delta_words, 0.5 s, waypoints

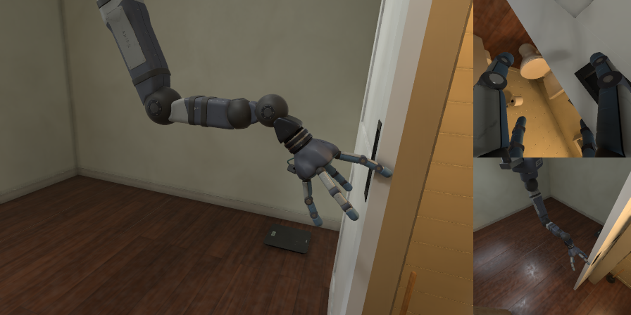R 257 260 593, 70 67 -25, 65 -74 -15, 150, tips 0 -86 147, 86 0 147, 1 90 145, -86 0 147. Base. Camera 1188, 2 29 96, 100 -6 0

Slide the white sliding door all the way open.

R right 50 up 5 away 130 tipaway 6 ccw 3 tipright 3t500500500i500500500m520511491r500500500 B500500500
